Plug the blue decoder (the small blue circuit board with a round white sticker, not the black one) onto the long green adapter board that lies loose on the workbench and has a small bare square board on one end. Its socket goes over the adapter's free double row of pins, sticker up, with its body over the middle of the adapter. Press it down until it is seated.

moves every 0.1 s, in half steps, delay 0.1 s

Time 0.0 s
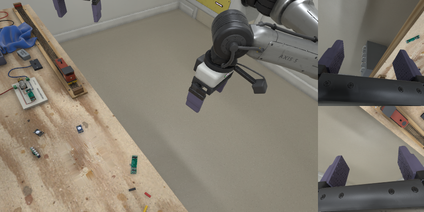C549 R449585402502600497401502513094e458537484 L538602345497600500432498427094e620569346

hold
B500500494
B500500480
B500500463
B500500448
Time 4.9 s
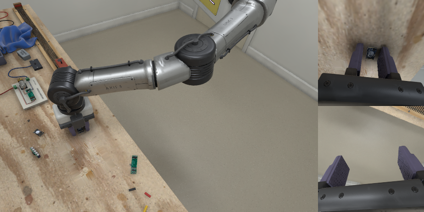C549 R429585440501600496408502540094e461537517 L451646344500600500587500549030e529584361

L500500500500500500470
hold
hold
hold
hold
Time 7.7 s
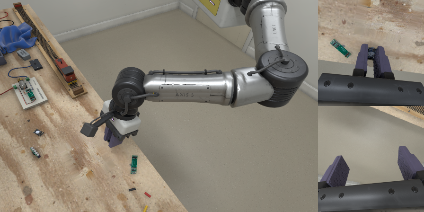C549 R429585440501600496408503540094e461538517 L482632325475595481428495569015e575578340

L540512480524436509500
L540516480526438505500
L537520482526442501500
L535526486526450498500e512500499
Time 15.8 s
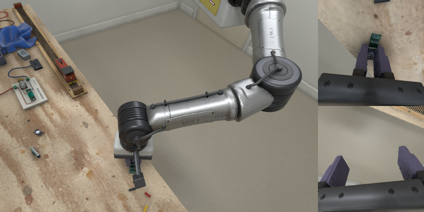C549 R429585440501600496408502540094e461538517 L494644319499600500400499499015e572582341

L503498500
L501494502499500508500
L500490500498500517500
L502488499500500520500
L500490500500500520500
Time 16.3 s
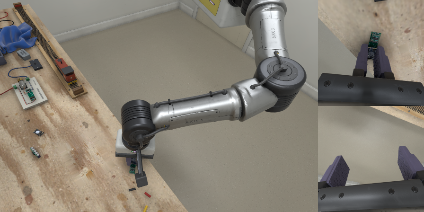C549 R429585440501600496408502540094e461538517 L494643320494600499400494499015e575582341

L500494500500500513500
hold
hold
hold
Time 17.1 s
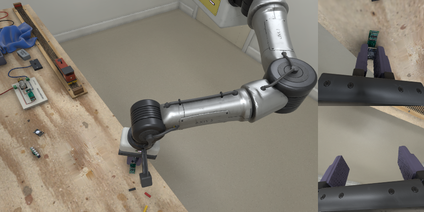C549 R429585440501600496408502540094e461538517 L494642320484599500401484502015e579582340

hold
hold
hold
hold
hold
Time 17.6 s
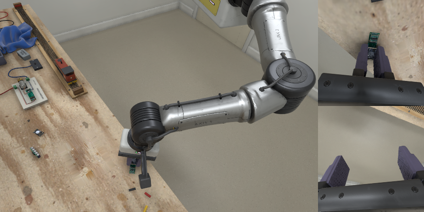C549 R429585440501600496408502540094e461538517 L494644320484599500401484503015e579582340

L500500500500498500500
L500500500500496500500
L500502500
hold
L500502500
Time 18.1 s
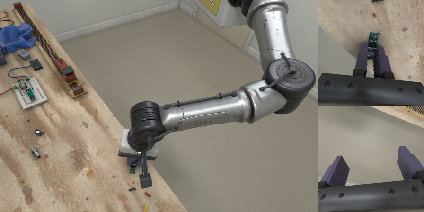C549 R429585440501600496408502540094e461538517 L494644320484599500401484501015e579582340

L500502500
hold
hold
L500500500
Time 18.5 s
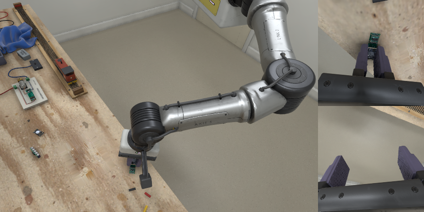C549 R429585440501600496408502540094e461538517 L494644319484599500401484501015e579582340

L500498500
hold
hold
hold
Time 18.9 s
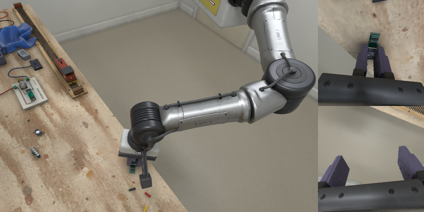C549 R429585440501600496408502540094e461538517 L494644319484599500401484501015e579582340

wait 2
L498494501500502500500
L498490501500504500500
L500496500e500494500
L500506500e497494500
L500508500
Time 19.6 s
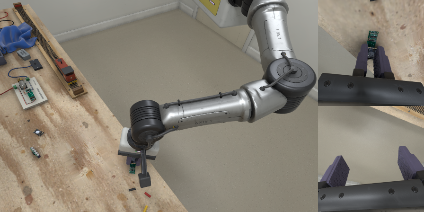C549 R429585440501600496408502540094e461537517 L494643320484599500401484503015e579582340

hold
hold
hold
hold
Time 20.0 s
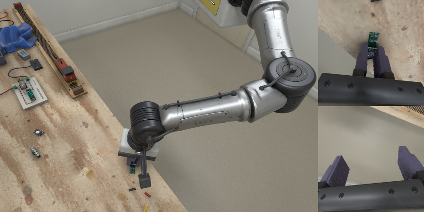C549 R429585440501600496408502540094e461537517 L494644320484599500401484503015e579581340

hold
L500502500500502500500
hold
L500502500
L500502500
L500504500
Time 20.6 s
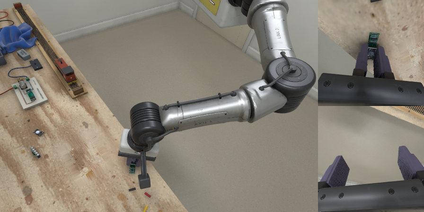C549 R429585440501600496408502540094e461537517 L494644320484599500401484503015e579582340

hold
hold
hold
L498498501
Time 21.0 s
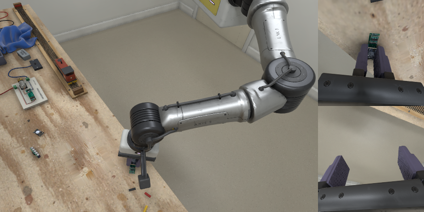C549 R429585440501600496408502540094e461537517 L494644320484599500401484503015e579582340

hold
hold
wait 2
L500502500
hold
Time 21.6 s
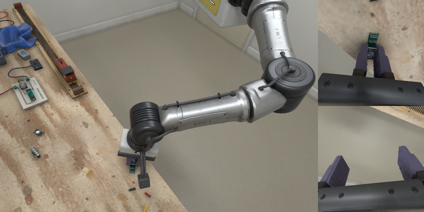C549 R429585440501600496408502540094e461538517 L494644320484599500401484503015e579582340

L500502500502500499500
L500502500501500492500
L500502500499500483500
L498502501499500478500
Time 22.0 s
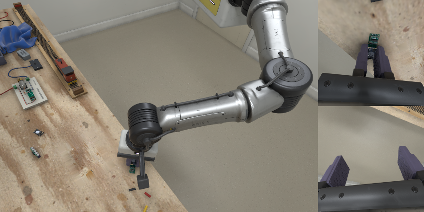C549 R429585440501600496408502540094e461538517 L494645320489599501401488503015e577582340

L498500501498500481500
L500498500499500488500
hold
hold
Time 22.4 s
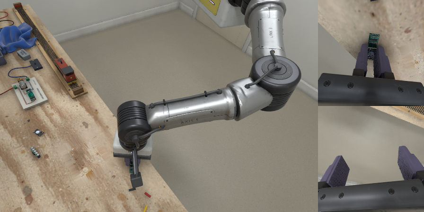C549 R429585440501600496408502540094e461537517 L494645320500600500400500503015e571582341

hold
hold
L500504500
L500508500
L500510500
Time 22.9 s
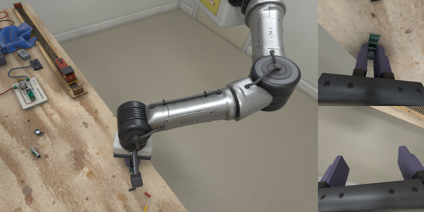C549 R429585440501600496408502540094e461537517 L494645320500600500400500503015e571582341

L500510500
L500510500
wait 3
L501504502
L501498502
L501496502
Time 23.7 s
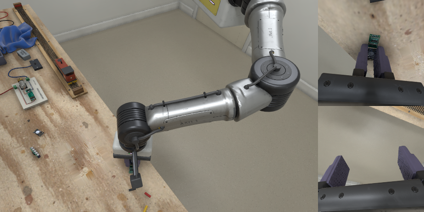C549 R429585440501600496408502540094e461538517 L494645320500600500400500503015e571582341

L500492500
hold
hold
hold
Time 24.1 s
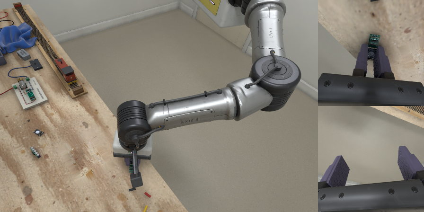C549 R429585440501600496408502540094e461538517 L494644320500600500400500503015e571582341

L500504500
L500506500
L500506500
L500504500500500500515
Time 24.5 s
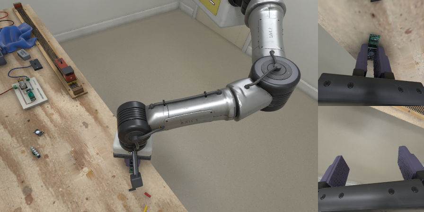C549 R429585440501600496408502540094e461537517 L494645320500600500400500503015e571582341

hold
hold
hold
hold
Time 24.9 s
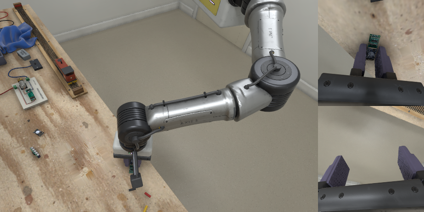C549 R429585440501600496408502540094e461537517 L494646320500600500400500503025e571582341

hold
L500496500
L500484500498500501500
L500466500495500504500
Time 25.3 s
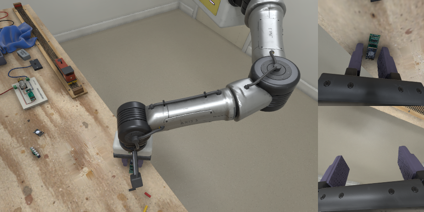C549 R429585440501600496408502540094e461538517 L494645320500600500400500503030e571582341

L502444503487500510500
L506428505481500517500
L510428510477500520500
L512436516476500521500
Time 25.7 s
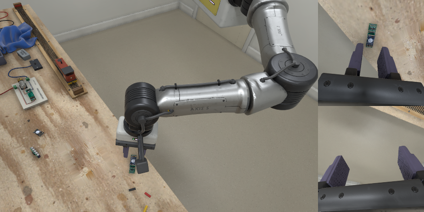C549 R429585440501600496408503540094e461537517 L495632321491599489400491504030e578578340

L517440522474500522500
L525442529475500519500
L528452534483500513500
L527466532490500507500
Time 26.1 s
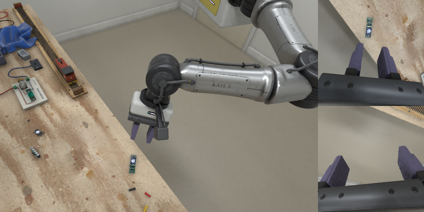C549 R429585440501600496408503540094e461538517 L499619326476593471403477507030e590575339

L517482519495500504500
L506494508
hold
hold
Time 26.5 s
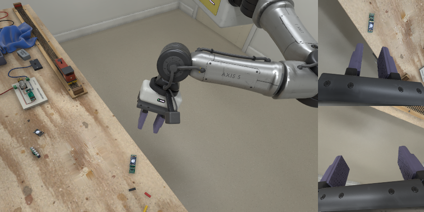C549 R429585440501600496408503540094e461538517 L502616330474591468403475508030e596574339

hold
hold
hold
hold
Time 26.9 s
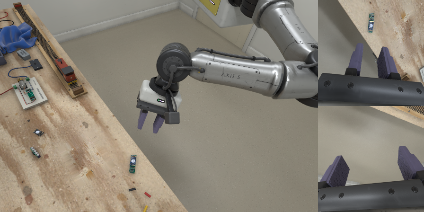C549 R429585440501600496408502540094e461538517 L502616330474591468403475508030e596574339

hold
hold
hold
hold
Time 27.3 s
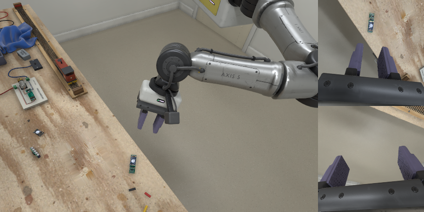C549 R429585440501600496408502540094e461537517 L502616330474591468403475508030e596574339

done
